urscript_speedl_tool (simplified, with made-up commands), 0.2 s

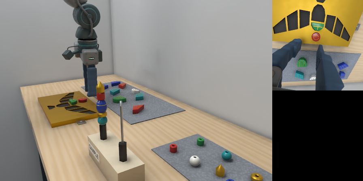R -170 217 784, -5 99 10, -34 -11 93, 49. Base. Camera 269, -1 28 96, 100 2 0

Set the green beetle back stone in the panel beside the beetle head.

speedl(in_tool([-0.213, -0.040, -0.003, 0.12, 0.02, -0.46]), a=5)
rq_move(117)
set_base([0.000, 0.000, 0.00])
